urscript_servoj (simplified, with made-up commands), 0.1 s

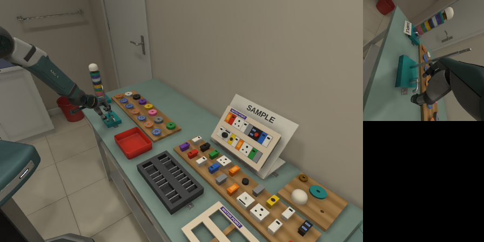R joints -80 41 109 -18 -30, 167 604 82, 34 20 -92, -24 96 12, 38, tips 15 10 125, 15 83 126, 6 43 74. Torso joints 641. Base. Camera 762 -243 718, -19 79 -58, 98 22 -1
servoj([-1.4015, 0.7235, 1.8938, -0.3221, -0.5181])
rq_move(155)
set_thumb([0.015, 0.010, 0.125])
set_index([0.015, 0.083, 0.126])
set_middle([0.006, 0.043, 0.074])
set_torso([0.641])
set_base([0.000, 0.000, 0.0000])

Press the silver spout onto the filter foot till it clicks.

servoj([-1.3835, 0.7160, 1.8616, -0.2259, -0.3787])
set_thumb([0.015, 0.011, 0.124])
set_base([0.000, 0.000, -0.0001])
